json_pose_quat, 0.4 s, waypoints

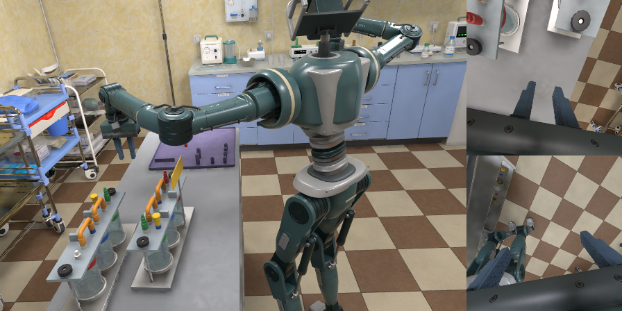R 281 -386 340, 0 0 -100, 0 -100 0, 110. L 355 579 227, -1 -2 -100, 63 78 -2, 28. Base. Camera -671 917 731, 71 -54 -46, -63 -78 -5
{"right": {"position": [0.281, -0.386, 0.340], "rotation": [0.000, 1.000, 0.000, 0.000], "gripper": 0.110}, "left": {"position": [0.355, 0.579, 0.227], "rotation": [0.004, -0.335, -0.942, 0.011], "gripper": 0.028}, "base": [0.000, 0.000, 0.000]}

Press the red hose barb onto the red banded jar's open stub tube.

{"left": {"position": [0.455, 0.473, 0.209], "rotation": [0.002, -0.335, -0.942, 0.007]}}
